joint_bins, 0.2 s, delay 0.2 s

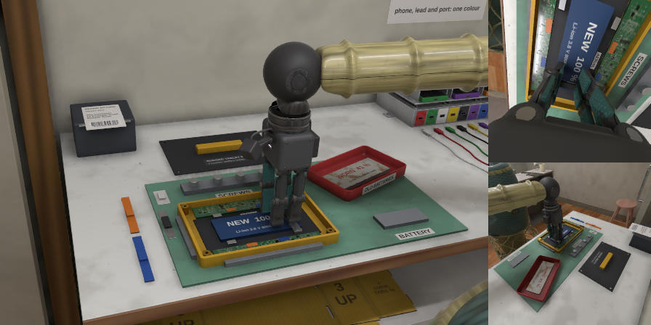R joints 111 35 81 114 -73 -86 -14, 632 -33 40, 0 0 -100, 100 1 0, 28. Torso joints 394. Camera -31 285 513, 82 -31 -47, -33 -94 5

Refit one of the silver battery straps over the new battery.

127 128 126 128 126 130 128 52 128
